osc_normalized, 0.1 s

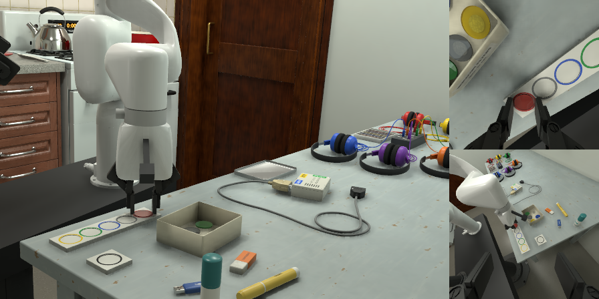R 337 -200 1110, 30 73 -61, 83 -52 -21, 89. L 359 76 837, 0 0 -100, -75 -66 0, 34. Camera 930 -639 1187, -47 84 -26, 86 50 6

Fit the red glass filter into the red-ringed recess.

[0.000, 0.000, 0.000, 0.000, 0.000, 0.000, -1.00, -0.002, -0.001, 0.004, 0.000, 0.000, 0.000, 0.24]
